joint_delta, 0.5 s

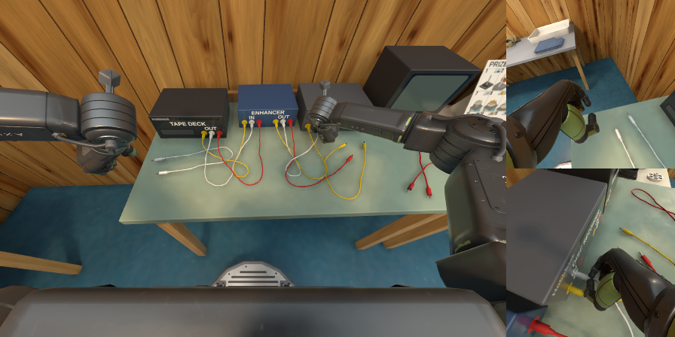R joints 85 36 -101 82 -127 78 -24, 626 -253 839, 48 24 -84, 3 -97 -26, 0, tips 17 37 106, 19 53 108, 7 45 63, -10 44 56, -22 41 51. L joints 133 55 -133 134 -103 104 -1, 384 339 980, 40 7 -92, 19 -98 0, 7, tips 17 -31 106, 18 -63 108, 6 -44 74, -10 -40 66, -22 -39 60. Torso joints 369. Base. Head 0 54. Camera 94 0 1328, 59 0 -81, 0 -100 0

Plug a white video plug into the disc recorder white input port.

R501507500516498506507500t501508496i502491494m500500500r500500500l500500500 L502502500504500502502499t500499500i500500499m500500500r500500500l500500500 B500500500 E499500
